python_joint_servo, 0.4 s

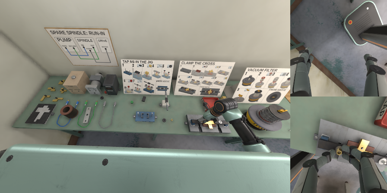R joints -13 44 113 42 -94 87, 357 -393 941, 0 0 -100, 33 -95 0, 15, tips 0 -17 146, 12 16 147, -12 16 147. L joints -58 32 123 18 -62 69, 108 330 832, 0 0 -100, -64 -77 0, 126, tips 0 75 145, 12 -74 147, -12 -74 147. Torso joints 861. Base. Camera 120 2 1609, 54 2 -84, 3 -100 0
right.servo_j([-0.228, 0.760, 1.970, 0.740, -1.635, 1.511])
right.gripper.move(0.015)
right.move_thumb(0.000, -0.017, 0.146)
right.move_index(0.012, 0.016, 0.147)
right.move_middle(-0.012, 0.016, 0.147)
left.servo_j([-1.014, 0.554, 2.139, 0.322, -1.078, 1.200])
left.gripper.move(0.126)
left.move_thumb(0.000, 0.075, 0.145)
left.move_index(0.012, -0.074, 0.147)
left.move_middle(-0.012, -0.074, 0.147)
torso.move(0.861)
base.move(0.000, 0.000, 0.000)

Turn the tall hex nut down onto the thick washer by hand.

right.servo_j([-0.232, 0.770, 1.971, 0.749, -1.632, 0.636])
right.gripper.move(0.016)
right.move_index(0.012, 0.016, 0.146)
